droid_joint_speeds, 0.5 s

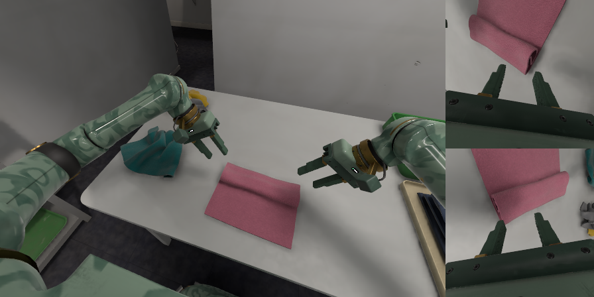R joints 57 40 -44 108 116 -104 89, 484 -123 109, -3 55 -84, 9 84 54, 50. L joints 56 43 -42 108 117 -103 86, 486 143 110, -2 -55 -83, -9 83 -55, 48. Torso joints 235. Base. Head 18 50. Camera 185 24 514, 61 20 -77, 31 -95 0

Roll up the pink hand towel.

[-0.08, 0.04, 0.05, -0.11, 0.20, 0.13, 0.31, 0.54, -0.05, 0.06, -0.01, -0.11, 0.21, 0.15, 0.30, 0.54, 0.001, 0.000, 0.000, 0.000, 0.00, 0.00]
